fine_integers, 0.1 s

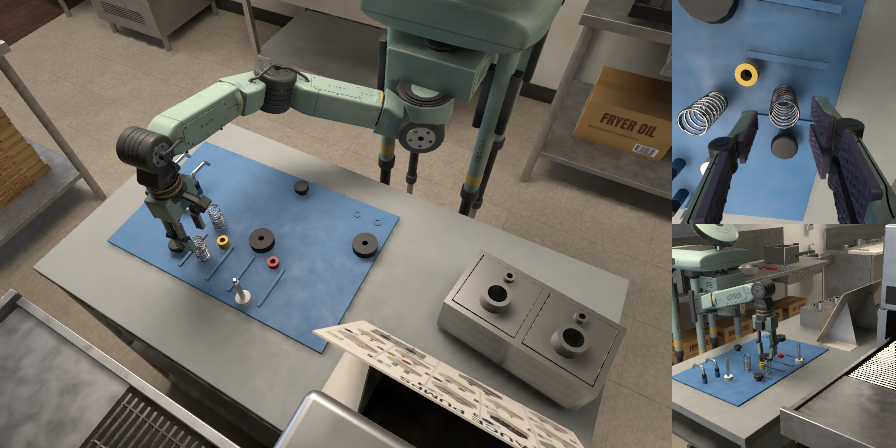R 735 -303 1006, 0 1 -100, 99 17 0, 46. Base. Camera 1031 275 1774, -49 -33 -81, -50 86 -5
73472,-30265,100573,-20210,-23984,-86,4553,0,0,0

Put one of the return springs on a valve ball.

73567,-30478,100341,-20264,-24023,-46,4551,1,14,-2
